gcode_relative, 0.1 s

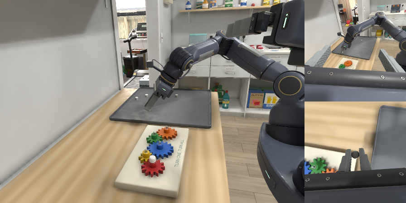R 593 -92 108, 57 13 -81, 23 -97 0, 17. L 289 242 392, 38 -92 -13, -92 -35 -20, 110. Camera 389 637 424, 23 -90 -36, -97 -23 -4

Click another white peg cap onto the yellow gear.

T1 G91 G1 X-7.5 Y24.1 Z-0.1 A-0.3 B-0.1 C2.9 S0.0
